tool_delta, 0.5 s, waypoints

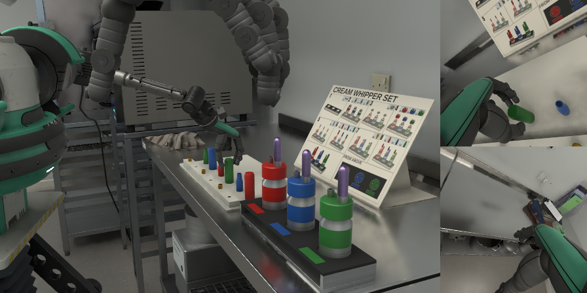R -27 28 287, -1 100 0, 99 1 -13, 96, tips 15 -12 123, 21 106 124, 4 106 125, -13 107 122, -28 104 102. L 14 354 1200, 0 100 0, -79 0 -61, 35, tips 15 -21 125, 24 -72 125, 6 -72 125, -10 -40 66, -21 -39 60. Base. Camera 426, -1 25 97, 100 3 0

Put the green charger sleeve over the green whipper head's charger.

R500500500 L501500501500500501489t500494500i500505500m500505500r500500500l500500500
